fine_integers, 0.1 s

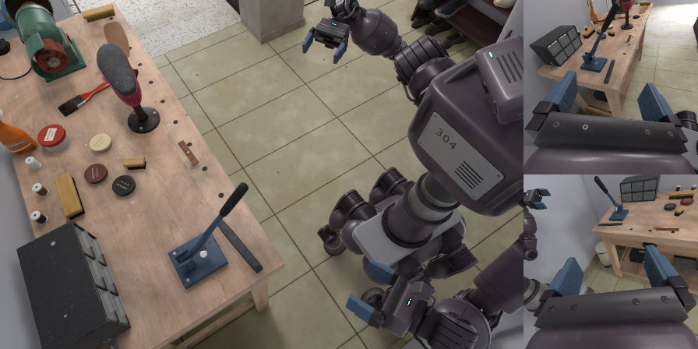R 183 -494 1154, 85 49 -19, 49 -87 -4, 94. L 495 122 1141, 41 -89 -18, -88 -34 -32, 94. Camera 734 148 1876, -22 -44 -87, -87 49 -3
18292,-49396,115443,-21213,-5116,-17341,9400,49520,12162,114093,15549,-14030,15995,9400

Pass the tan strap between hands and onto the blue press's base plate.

18504,-49406,112858,-21332,-5124,-17214,9400,49748,12145,111294,15590,-13926,15899,9400
